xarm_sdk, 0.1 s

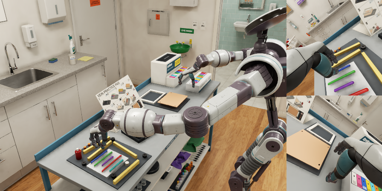R 632 -271 131, 0 0 -100, 100 -1 0, 100, tips 22 -2 153, 30 119 155, 6 119 154. L 754 737 107, 0 0 -100, -100 6 0, 16, tips 22 -40 153, 34 -76 154, 9 -76 154. Base. Camera -117 1633 1023, 48 -76 -44, -85 -52 -3
right.set_servo_cartesian([631.9, -271.5, 131.4, -179.8, 0.1, 89.5])
right.set_gripper_position(716)
right.move_thumb(21.7, -2.0, 153.2)
right.move_index(29.8, 118.6, 154.8)
right.move_middle(5.8, 118.7, 154.4)
left.set_servo_cartesian([753.6, 737.4, 107.4, 179.7, 0.3, -93.6])
left.set_gripper_position(118)
left.move_thumb(21.7, -39.6, 153.5)
left.move_index(33.8, -76.4, 154.2)
left.move_middle(8.8, -76.5, 154.2)
base.move(0.0, 0.0, 0.0)

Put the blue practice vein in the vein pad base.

right.set_servo_cartesian([631.8, -271.5, 131.3, -179.8, 0.1, 89.5])
right.set_gripper_position(715)
right.move_thumb(21.6, -2.0, 153.1)
right.move_middle(5.8, 118.2, 154.4)
left.set_servo_cartesian([755.7, 751.4, 86.4, 179.7, 0.3, -94.1])
left.set_gripper_position(114)
left.move_thumb(21.6, -40.3, 152.7)
left.move_index(33.8, -76.6, 154.1)
left.move_middle(8.8, -75.8, 154.7)
base.move(0.0, 0.1, 0.0)
